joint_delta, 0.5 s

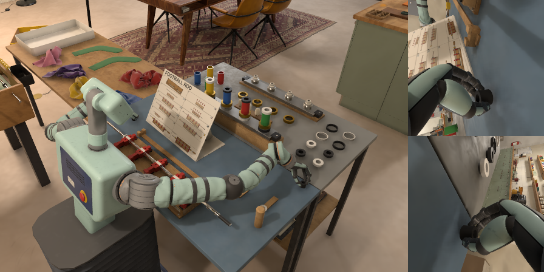R joints 76 50 -52 44 52 -79 44, 708 -486 16, -15 -55 -82, 97 -26 0, 17, tips 13 23 104, 20 53 105, 5 53 104. L joints 1 57 25 115 109 -81 -54, 452 411 16, 55 15 -82, -26 96 0, 18, tips 13 -23 104, 20 -54 105, 5 -53 105. Torso joints 188. Base. Camera -278 -907 1089, 53 56 -64, 73 -69 0

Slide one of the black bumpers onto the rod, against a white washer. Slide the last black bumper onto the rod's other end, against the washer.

R542571594607652307519483t503527489i498485495m499487494 L504639577543584487702482t501479492i498512496m499510496 B500500500
